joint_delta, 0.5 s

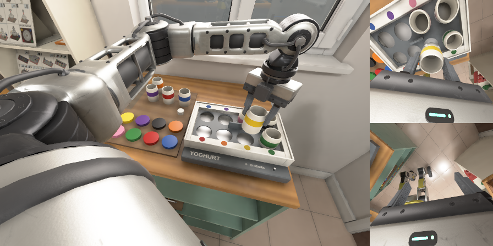R joints 149 70 -120 123 -60 102 -129, 310 -290 285, 0 0 -100, 0 -100 0, 110. L joints 92 35 -85 94 -88 96 57, 468 138 160, 0 0 -100, -5 -100 0, 55. Torso joints 394. Base. Head 46 45. Camera 97 58 449, 49 50 -71, 72 -70 0

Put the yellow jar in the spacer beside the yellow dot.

L450504475509456450502488 B500500500
